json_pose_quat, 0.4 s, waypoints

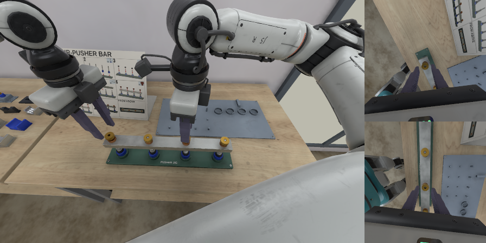R 348 -115 169, 0 0 -100, 86 -52 0, 40. L 443 114 170, 0 1 -100, 79 -61 0, 40. Base. Head -20 50. Camera 142 -26 481, 60 -22 -77, -34 -94 0
{"right": {"position": [0.348, -0.115, 0.169], "rotation": [0.000, 0.871, 0.491, -0.001], "gripper": 0.040}, "left": {"position": [0.443, 0.114, 0.170], "rotation": [0.002, -0.897, -0.443, -0.002], "gripper": 0.040}, "base": [0.000, 0.000, 0.000], "head": [-0.349, 0.871]}

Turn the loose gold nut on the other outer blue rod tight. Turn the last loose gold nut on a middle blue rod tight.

{"right": {"position": [0.349, -0.114, 0.135], "rotation": [0.000, 0.869, 0.495, 0.000]}, "left": {"position": [0.443, 0.115, 0.135], "rotation": [-0.001, -0.875, -0.485, 0.001]}, "head": [-0.347, 0.871]}
